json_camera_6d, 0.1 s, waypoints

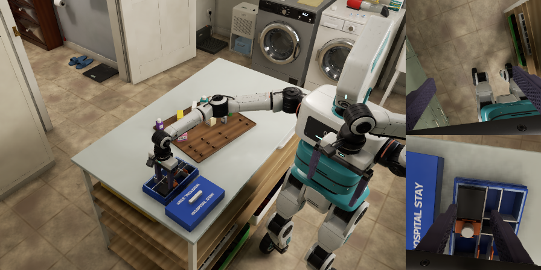R -169 210 1526, -2 75 66, -78 -42 45, 56. L 377 154 1007, -1 75 66, -67 -50 55, 128. Base. Camera 1259, 1 -75 -66
{"right": {"position": [-0.169, 0.210, 1.526], "rotation": [-0.620, 0.509, -0.597, -0.784, -0.422, 0.455], "gripper": 0.056}, "left": {"position": [0.377, 0.154, 1.007], "rotation": [-0.738, 0.439, -0.512, -0.675, -0.496, 0.547], "gripper": 0.128}, "base": [0.000, 0.000, 0.000]}

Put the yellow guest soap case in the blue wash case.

{"right": {"position": [-0.165, 0.165, 1.550], "rotation": [-0.673, 0.470, -0.570, -0.739, -0.453, 0.499], "gripper": 0.087}, "left": {"position": [0.376, 0.154, 1.008], "rotation": [-0.738, 0.439, -0.513, -0.675, -0.495, 0.547], "gripper": 0.128}, "base": [0.000, 0.000, 0.000]}
